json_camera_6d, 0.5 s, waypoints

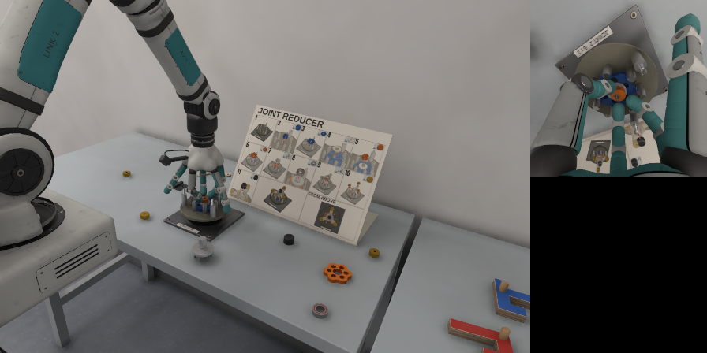R -167 51 1007, -6 90 43, 43 -37 82, 22, tips 0 -19 145, 97 -32 142, 11 15 145, -12 16 145, -89 -29 145. Base. Camera 565, 5 -90 -43
{"arm": {"position": [-0.167, 0.051, 1.007], "rotation": [-0.899, -0.235, 0.370, 0.435, -0.370, 0.821], "gripper": 0.022, "thumb": [0.000, -0.019, 0.145], "index": [0.097, -0.032, 0.142], "middle": [0.011, 0.015, 0.145], "ring": [-0.012, 0.016, 0.145], "little": [-0.089, -0.029, 0.145]}, "base": [0.000, 0.000, 0.000]}

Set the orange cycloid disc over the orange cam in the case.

{"arm": {"position": [-0.166, 0.027, 0.996], "rotation": [-0.899, -0.236, 0.370, 0.435, -0.369, 0.821], "gripper": 0.027, "thumb": [0.000, -0.022, 0.147], "index": [0.110, -0.036, 0.131], "middle": [0.012, 0.017, 0.146], "ring": [-0.013, 0.017, 0.146], "little": [-0.112, -0.036, 0.130]}, "base": [0.000, 0.000, 0.000]}
